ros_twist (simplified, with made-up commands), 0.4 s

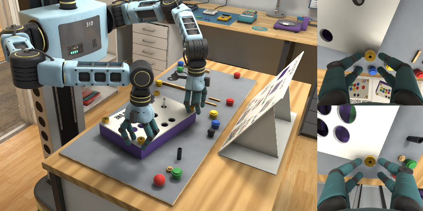R 566 -168 84, 2 -8 -100, 96 28 0, 35, tips 19 -25 131, 19 26 131, -19 25 131, -19 -25 131. L 587 122 84, 8 2 -100, -27 96 0, 35, tips 19 25 131, 19 -26 131, -19 -25 131, -19 25 131. Base. Camera 1082 -743 679, -52 68 -52, 78 63 3

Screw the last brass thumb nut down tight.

right_twist: {linear: {x: 0.004, y: 0.002, z: -0.002}, angular: {x: 0.00, y: 0.00, z: 0.26}}
right_gripper: {position: 0.004}
right_thumb: {thumb_x: 0.000, thumb_y: 0.049, thumb_z: -0.022}
right_index: {index_x: 0.000, index_y: -0.071, index_z: -0.035}
right_middle: {middle_x: 0.000, middle_y: -0.072, middle_z: -0.036}
right_ring: {ring_x: 0.000, ring_y: 0.070, ring_z: -0.035}
left_twist: {linear: {x: -0.001, y: 0.004, z: 0.001}, angular: {x: 0.00, y: 0.01, z: 0.24}}
left_gripper: {position: 0.005}
left_thumb: {thumb_x: 0.000, thumb_y: -0.034, thumb_z: -0.014}
left_index: {index_x: 0.000, index_y: 0.052, index_z: -0.023}
left_middle: {middle_x: 0.000, middle_y: 0.052, middle_z: -0.022}
left_ring: {ring_x: 0.000, ring_y: -0.051, ring_z: -0.022}
cmd_vel: {linear: {x: 0.000, y: 0.000}, angular: {z: 0.000}}
